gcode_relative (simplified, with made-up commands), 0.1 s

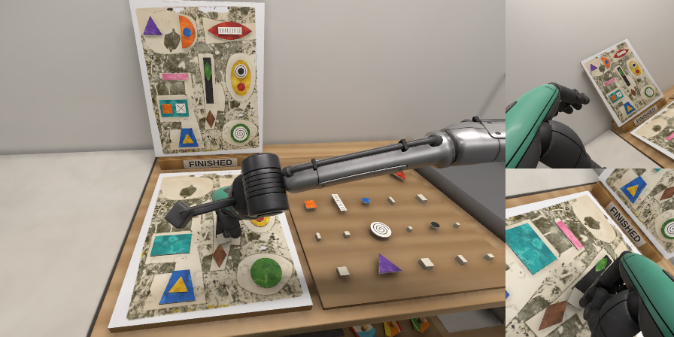R 476 -21 47, 0 0 -100, 96 28 0, 0, tips 21 44 80, 18 48 125, 6 44 74, -10 40 66, -22 38 60. L 355 363 303, 49 -45 -75, -72 26 -64, 96, tips 15 12 123, 21 -106 124, 4 -106 125, -13 -107 122, -28 -104 102. Base. Head -9 26. Camera 165 -14 424, 80 -14 -58, -15 -99 3

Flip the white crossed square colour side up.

T1 G91 G1 X-0.5 Y0.9 Z-1.7 A0.1 B0.1 C-0.4 S0.0
